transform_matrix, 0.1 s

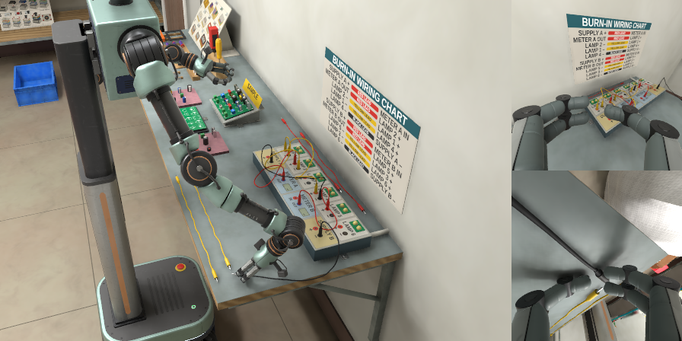R 248 -505 7, -51 28 -81, -75 -60 27, 15, tips 0 -16 128, 12 17 130, -12 16 131. L 422 149 323, 77 -54 -33, -57 -82 0, 18, tips 0 18 130, 12 -17 130, -12 -17 130. Base. Camera -94 -1556 1197, 27 76 -59, 94 -34 0
right matrix: 0.414 -0.753 -0.511 0.248 -0.748 -0.602 0.281 -0.505 -0.519 0.266 -0.813 0.007; gripper: 0.015; thumb: 0.000 -0.016 0.128; index: 0.012 0.017 0.130; middle: -0.012 0.016 0.131
left matrix: 0.268 -0.575 0.773 0.422 -0.187 -0.818 -0.544 0.149 0.945 0.001 -0.326 0.323; gripper: 0.018; thumb: 0.000 0.018 0.130; index: 0.012 -0.017 0.130; middle: -0.012 -0.017 0.130
base: 0.000 0.000 0.000

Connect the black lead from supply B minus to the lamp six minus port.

right matrix: 0.407 -0.752 -0.519 0.246 -0.752 -0.598 0.277 -0.506 -0.519 0.278 -0.808 0.003; gripper: 0.008; thumb: 0.000 -0.013 0.130; index: 0.012 0.012 0.130; middle: -0.012 0.012 0.130
left matrix: 0.269 -0.575 0.773 0.423 -0.189 -0.818 -0.543 0.148 0.944 0.000 -0.329 0.323; gripper: 0.019; thumb: 0.000 0.019 0.129; index: 0.012 -0.017 0.131; middle: -0.012 -0.017 0.131
